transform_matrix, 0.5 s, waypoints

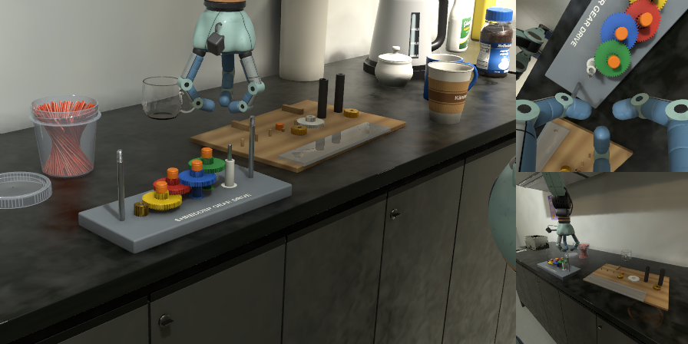R 373 315 128, 0 1 -100, 98 22 1, 26, tips 0 -21 133, 18 10 132, -18 10 133. Base. Camera -505 1048 447, 69 -64 -34, -67 -74 3
matrix: -0.220 0.976 0.004 0.373 0.976 0.220 0.007 0.315 0.006 0.005 -1.000 0.128; gripper: 0.026; thumb: 0.000 -0.021 0.133; index: 0.018 0.010 0.132; middle: -0.018 0.010 0.133
base: 0.000 0.000 0.000

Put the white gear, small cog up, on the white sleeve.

matrix: -0.693 0.721 0.004 0.443 0.721 0.693 0.003 0.144 -0.001 0.005 -1.000 0.107; index: 0.018 0.010 0.133
